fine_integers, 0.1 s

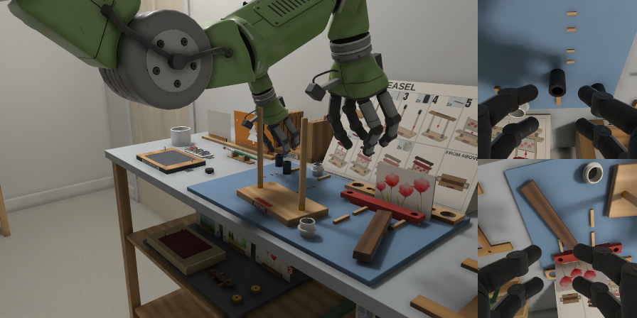R 508 -208 214, 32 -1 -95, 17 98 5, 30, tips 18 -23 146, 18 23 147, -18 23 146, -18 -23 146. L 684 174 94, 40 -2 -92, 7 100 1, 38, tips 19 27 146, 18 -27 147, -18 -27 147, -18 27 146. Base. Camera -61 -593 381, 58 76 -29, 79 -62 -2
50757,-20792,21361,2484,28033,249,2970,1837,-2255,14633,1842,2315,14678,-1842,2288,14618,-1842,-2269,14645,68356,17386,9394,944,27272,-29,3814,1871,2729,14647,1842,-2685,14657,-1842,-2681,14671,-1842,2689,14648,0,0,0

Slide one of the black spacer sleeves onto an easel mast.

50734,-21499,21197,778,27924,-96,3001,1865,-2269,14714,1842,2328,14672,-1842,2286,14602,-1842,-2279,14640,68394,17412,8005,597,27129,-92,3833,1850,2801,14631,1842,-2669,14710,-1842,-2631,14675,-1842,2636,14652,-14,-1,1
